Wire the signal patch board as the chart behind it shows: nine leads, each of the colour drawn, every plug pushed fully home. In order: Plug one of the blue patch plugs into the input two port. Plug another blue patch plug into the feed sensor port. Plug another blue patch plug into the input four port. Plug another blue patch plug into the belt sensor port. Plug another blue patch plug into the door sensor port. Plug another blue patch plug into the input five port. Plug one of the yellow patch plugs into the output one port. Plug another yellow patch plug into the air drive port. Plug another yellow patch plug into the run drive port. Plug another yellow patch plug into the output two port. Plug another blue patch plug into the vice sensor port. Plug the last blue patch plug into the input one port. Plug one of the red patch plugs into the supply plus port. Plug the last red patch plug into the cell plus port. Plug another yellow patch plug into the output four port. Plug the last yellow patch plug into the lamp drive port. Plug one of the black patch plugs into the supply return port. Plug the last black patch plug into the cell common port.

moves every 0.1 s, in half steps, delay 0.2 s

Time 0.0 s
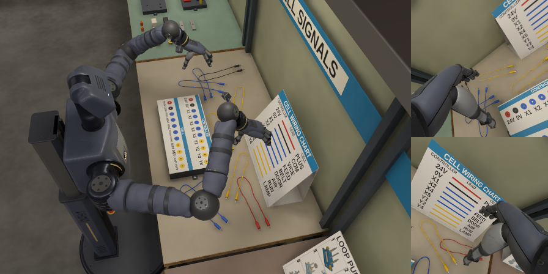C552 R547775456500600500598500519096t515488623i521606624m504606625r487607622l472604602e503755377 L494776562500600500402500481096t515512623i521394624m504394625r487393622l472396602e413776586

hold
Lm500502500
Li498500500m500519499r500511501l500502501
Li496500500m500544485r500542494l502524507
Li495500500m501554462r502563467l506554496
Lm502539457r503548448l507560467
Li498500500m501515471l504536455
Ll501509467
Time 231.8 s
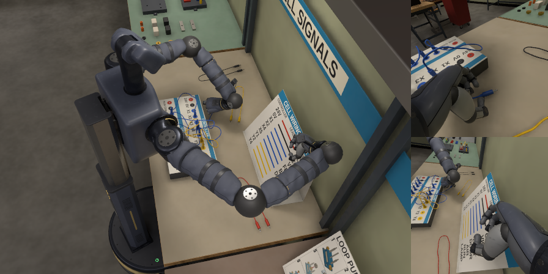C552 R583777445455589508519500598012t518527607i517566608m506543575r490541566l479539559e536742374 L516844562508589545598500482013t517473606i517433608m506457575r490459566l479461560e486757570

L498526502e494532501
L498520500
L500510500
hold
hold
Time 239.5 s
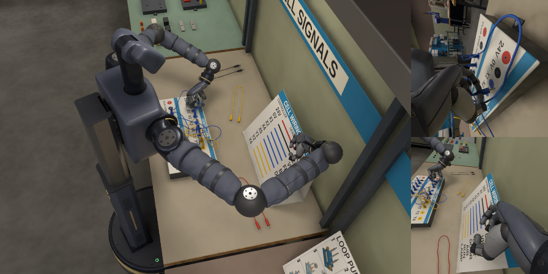C552 R583778445455589508519500598012t518527607i517566608m506543575r490541566l479539559e536742374 L494831546513575436598500521001t518465606i520444608m507455562r490457556l478458551e445764602

L498486500
L488490497
L482498496
L480502498
L482500498
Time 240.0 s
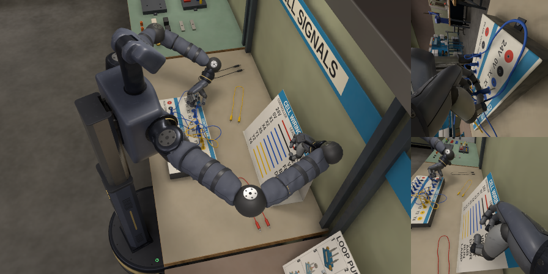C552 R583778445455589508519500598012t518527607i517566608m506543575r490541566l479539559e536742374 L493829546514576436598500521001t518465606i520444608m507455562r490457556l478458551e444763603

L488500499
L494500499
hold
L498500500
hold
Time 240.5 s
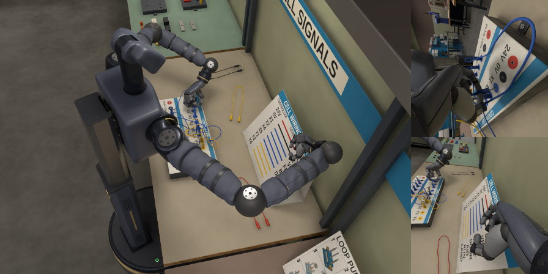C552 R583778445455589508519500598012t518527607i517566608m506543575r490541566l479539559e536742374 L490829546514575436598500521001t518465606i520444608m507455562r490457556l478458551e441763604

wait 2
L499504494502500500500
L497508490
L496510487502500500500
L497508490
L497506492
L497504494
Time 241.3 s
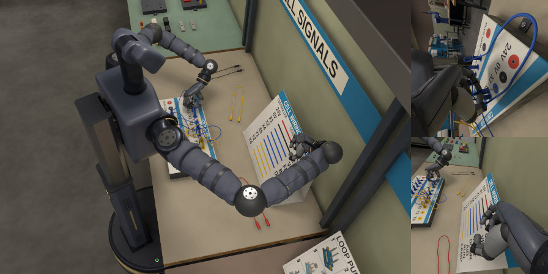C552 R583778445455589508519500598012t518527607i517566608m506543575r490541566l479539559e536742374 L490831543513576437598500521001t518465606i520444608m507455562r490457556l478458551e442763603

L500504498
L503504504498500500500
L503500508486500496500
L501498510476500495500t501491496i500509495
L499498512471500492500t501492497i500508496
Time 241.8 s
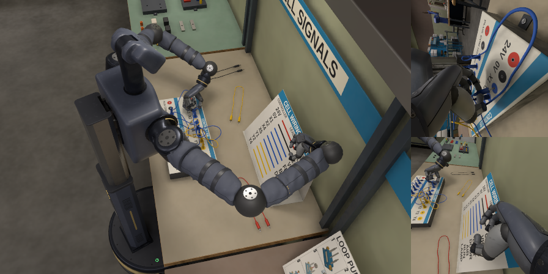C552 R583778444455589508519500598012t518527607i517566608m506543575r490541566l479539559e536742374 L490832543514575436598500521001t518465606i520444608m507455562r490457556l478458551e441765603

L499498512471500492500
L499500512482500496500
L499500512494500499500t501490495i502510494
L498502514t501488494i502511493
L500504514t502487493i503513492
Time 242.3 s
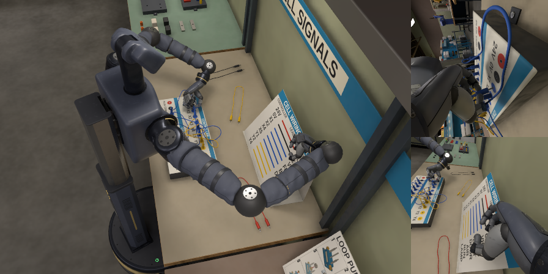C552 R583777445455589508519500598012t518527607i517566608m506543575r490541566l479539559e536742374 L490831545517559421598500521000t517465606i519444608m507455562r490457556l478458551e438768603

Lt502485492i502515491
L503504504t503484491i502516489
L502504500t504483490i504517488
hold
L500504500
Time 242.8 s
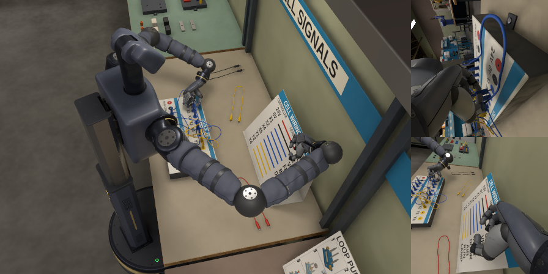C552 R583778445455589508519500598012t518527607i517566608m506543575r490541566l479539559e536742374 L490831547517559421598500521000t516465606i518444609m507455562r490457556l478458551e438769603

hold
hold
L500508502502500502500t504481488i505519486
L500514502501500504500t504478486i505521484
L502516502501500506500
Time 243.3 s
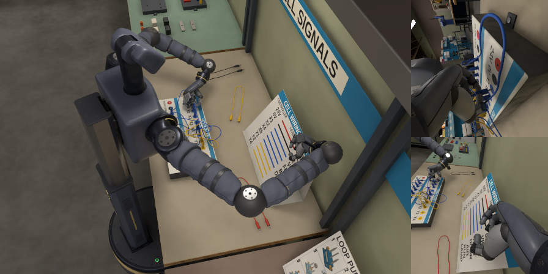C552 R583778444455589508519500598012t518527607i517566608m506543575r490541566l479539559e536742374 L490831547517559421598500521000t516465606i518444609m507455562r490457556l478458551e438769603

L502516502503500506500i505522484
L502518502503500506500i505522483
L501520504503500506500
L500520504503500508500
L499518506503498508500
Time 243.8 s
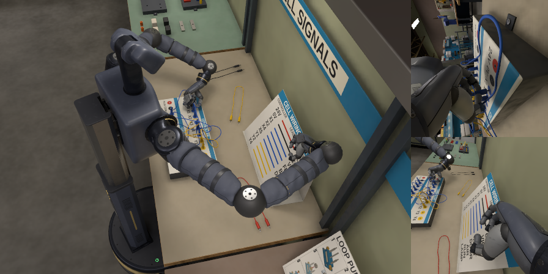C552 R582777444455589508519500598012t518527607i517566608m506543575r490541566l479539559e536742374 L490833547514561422598505521000t514464605i518443609m507455562r490457556l478458551e441770602

L501518506501498506500
L503518504501500504500
L501512504500500498500
L499512506499500492500
L499514506499500490500
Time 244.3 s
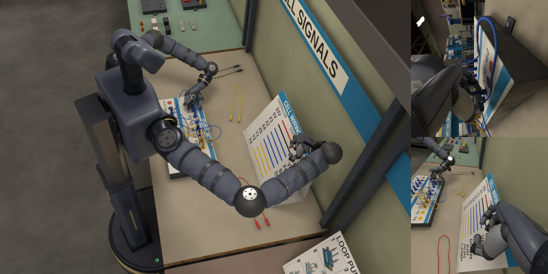C552 R582778444455589508519500598012t518527607i517566608m506543575r490541566l479539559e536742374 L490835548511562422597509521000t513463605i518443609m507455562r490457556l478458551e442771602

L501514504499500490500
L502516502
L500516502502498500500
L500512500
L498508500502500502500
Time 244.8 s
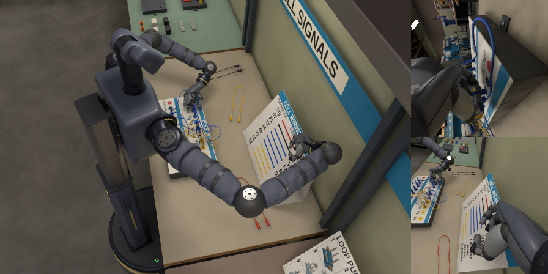C552 R582777444455589508519500598012t518527607i517566608m506543575r490541566l479539559e536742374 L490835548515560421598503521000t513464605i518443609m507455562r490457556l478458551e440771602

hold
hold
hold
R500468502 L500504500t507481489i505520485m500500501r500501501l501501501
R500440502498498498500 L500502500t505492497i502509492m500501505r500502503l500500502e504492500
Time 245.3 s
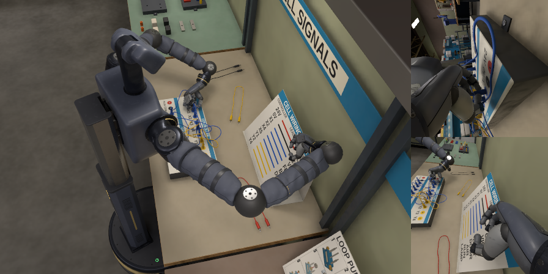C552 R583778444455589508519500598012t518527607i517566608m506543575r490541566l479539559e536742374 L490835548515560421598504521000t513464605i518444609m507455562r490457556l478458551e440771602

R494442497493488493500 L500500500t504504500i500495497m500502508r500501505l501503505
R487460494487476490500 L500498502t503509502i499490499m500501506r500501505l501502504
R479492489484464486500 L497476508t503510503i499489500l500501503
R476522483480456483500 L496448516t502508501i499494501m500500502r500500502l500500502
R474540479480450483500 L491422525t501503499m500500504r500500502
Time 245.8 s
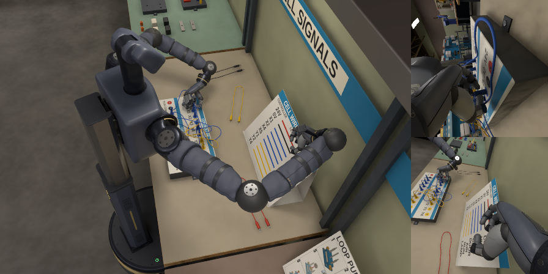C552 R580767443462592494502507600012t518527607i517566608m506543575r490541566l479539559e538738377 L489833548514560422598504521011t517471607i518435608m507457570r490459562l478460556e439768603

R475546477480448485500 L486404535500498500500t499499499r500500502l501500502
R475548473481446490500 L480394548500488500500r500500502
R475548473483446492500 L471396559500476500500l500500502
R475548473485446492500 L461402568498466500500r500501501
R477546471487446494500 L454410577498458500500r500501501
